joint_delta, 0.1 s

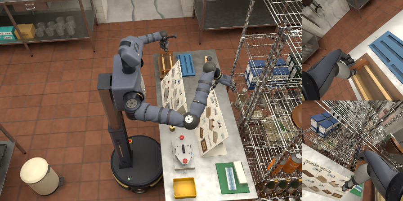R joints 95 25 -67 90 -119 97 -123, 607 -84 488, 0 0 -100, 100 0 0, 96, tips 15 -12 123, 21 106 124, 4 106 125, -13 107 122, -28 104 102. L joints -30 57 34 90 45 -80 72, 318 655 129, 4 -31 -95, -6 -95 31, 6, tips 15 -36 125, 21 -58 124, 3 -57 122, -10 -40 67, -21 -39 60. Torso joints 895. Base. Camera 196 -1121 1758, -2 61 -79, 100 -4 -5

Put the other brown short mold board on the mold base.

L503503491499494500506494t501478493i500509497m501508496r500500500l500500500 B500500500
